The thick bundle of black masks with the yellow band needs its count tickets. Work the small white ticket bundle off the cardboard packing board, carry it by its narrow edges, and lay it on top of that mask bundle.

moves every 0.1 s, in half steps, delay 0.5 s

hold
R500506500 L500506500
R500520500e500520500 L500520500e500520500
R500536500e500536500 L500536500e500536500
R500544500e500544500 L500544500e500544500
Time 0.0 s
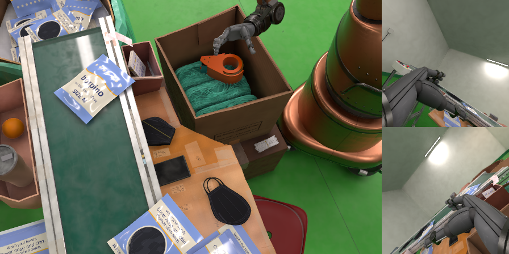C565 R525714406492483402401495509081t513490603i518589604m503590605r489590602e546658480 L643706302402495521518536592081t513510603i518411604m503411605r489410602e720654337

R500542500e500544500 L500542500e500544500
R501536501e500536500 L501536501e501536501
R501520501e501520501 L501520501e501522501
hold
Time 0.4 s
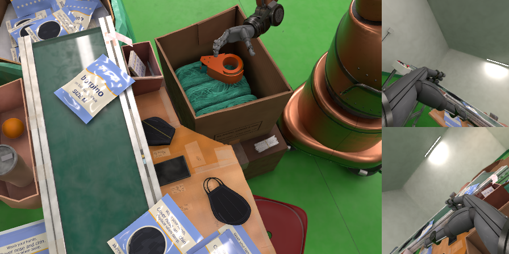C565 R525719406492483402401495509081t513490603i518589604m503590605r489590602e546663480 L643710302402496521518536592081t513510603i518411604m503411605r489410602e720658337

hold
hold
hold
hold
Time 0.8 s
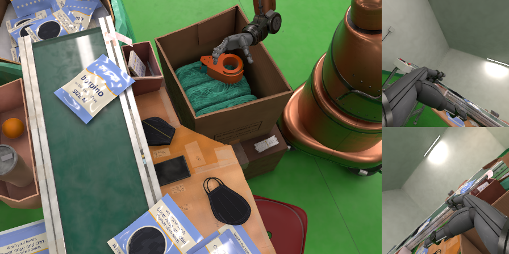C565 R526726406492483402401495509081t513490603i518589604m503590605r489590602e546670480 L643718302402495521518536592081t513510603i518411604m503411605r489410602e720666337

R500500500t506503501i500503499m500501500 L500500500
Rt531522501i501508497m500508499r500503499
Rt549548489i503521488m500521494r499511496
Rt543570472i504527481m500528489r497524487
Rt510576460i504523481m500526486r496526483
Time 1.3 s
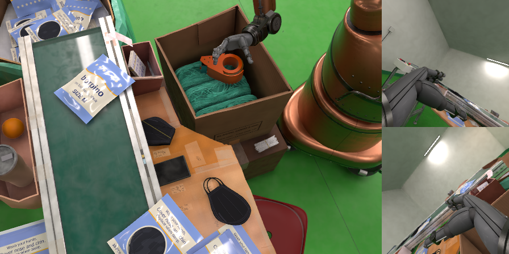C565 R525726406492483402401495509081t513490603i518589604m503590605r489590602e546670481 L643718302402495521518536592081t513510603i518411604m503411605r489410602e720666337

Rt489555468i502514486m500519486
Ri501505494r498510491
Rm501505494r499504495
Rt492504499
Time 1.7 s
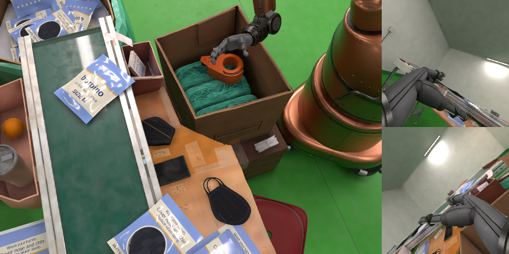C565 R525726406492483402401495509065t561531595i520608594m503609600r488602598e546670480 L643718302402496521518536592081t513510603i518411604m503411605r489410602e720666337

R497504491506500503500
R493510481514498506500t497502499
R488518464524496510500m500500501
R484524446535494516500
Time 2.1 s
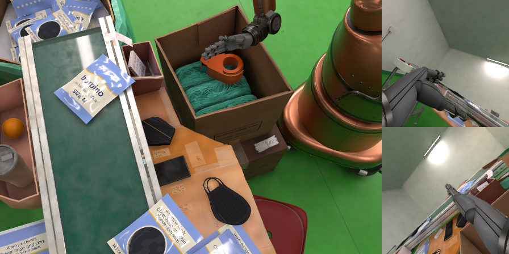C565 R525726406492483402401495509026t552585564i522618584m503628587r485621583e546670480 L643718302402496521518536592081t513510603i518411604m503411605r489410602e720666337

R479532429545494521500m499500500
R474538417553492524500
R472542410559492527500
R474544409559492527500m500501500
